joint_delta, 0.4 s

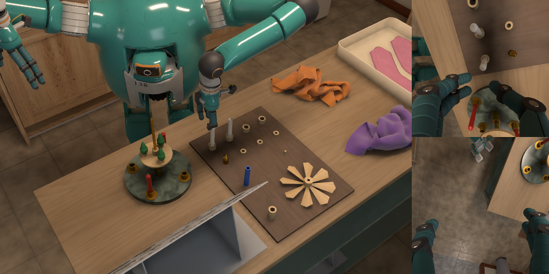R joints 135 96 -81 104 124 -115 -6, 351 -344 369, 0 0 -100, 64 77 0, 126, tips 0 -75 146, 12 74 147, -12 74 147. L joints 124 70 -99 121 -64 74 81, 371 154 146, -10 -4 -99, 97 21 -11, 26, tips 0 22 146, 12 -21 147, -12 -21 147. Torso joints 460. Base. Camera 1303 39 1115, -66 8 -74, 12 99 0

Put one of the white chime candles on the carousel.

R502500501500500498501500 L498519482514483498454499t500500500i500500500m500500500 B500500500
